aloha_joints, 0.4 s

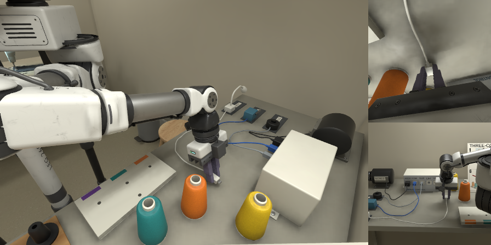R joints 96 103 -97 132 -102 77 -85, 582 -241 27, 16 -25 -96, 83 56 -1, 17. Torso joints 567. Base. Camera 435 -561 436, 16 81 -56, 98 -18 1
[1.677, 1.806, -1.699, 2.301, -1.784, 1.338, -1.492, 0.15, 0.567, 0.000, 0.000, 0.000]

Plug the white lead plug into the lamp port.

[1.581, 1.843, -1.629, 2.157, -1.678, 1.369, -1.573, 0.00, 0.567, 0.000, 0.000, 0.000]
